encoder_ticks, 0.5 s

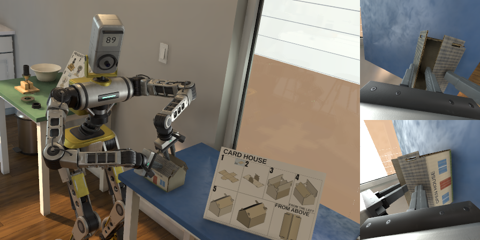R joints 57 31 -67 91 -70 50 -147, 454 44 883, -4 89 -46, 3 -46 -89, 0. L joints 101 18 -105 90 -85 99 -108, 449 115 908, -2 36 -93, 5 -93 -36, 28. Torso joints 351. Base. Camera 1525 -984 1747, -63 67 -39, 69 72 11
2696,2401,1284,3082,1250,2613,380,0,3202,2255,848,3071,1077,3170,821,28,351,0,0,2048

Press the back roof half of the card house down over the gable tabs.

2697,2397,1279,3078,1245,2614,384,0,3168,2406,928,3156,1097,3032,774,28,351,0,0,2048
